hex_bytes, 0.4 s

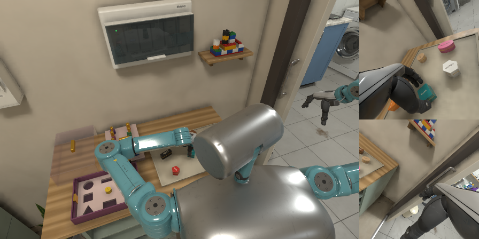R 556 571 662, 0 100 0, -19 0 98, 96, tips 15 -12 123, 21 106 124, 4 106 125. L 34 781 650, 0 100 0, -29 0 -96, 47, tips 15 -16 124, 24 -78 126, 6 -78 126. Base. Camera 826, -2 66 75, 100 3 0

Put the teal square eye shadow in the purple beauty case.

8008008008008008000008008008008008008008008008007FD7FA88C80080080081C800800800800800800800800800800800800
